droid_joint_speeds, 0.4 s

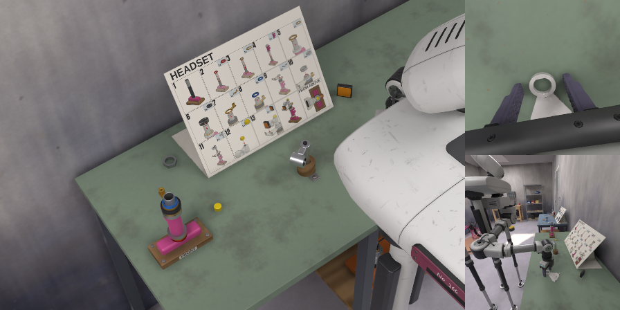R joints 102 78 -100 115 -105 86 -130, 558 -289 12, 0 0 -100, 57 82 0, 60. Torso joints 668. Base. Camera -290 649 1398, 59 -31 -75, -56 -83 -9

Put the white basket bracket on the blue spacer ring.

[0.00, 0.00, 0.00, 0.00, 0.00, 0.00, 0.00, 0.81, 0.000, 0.000, 0.000, 0.000]
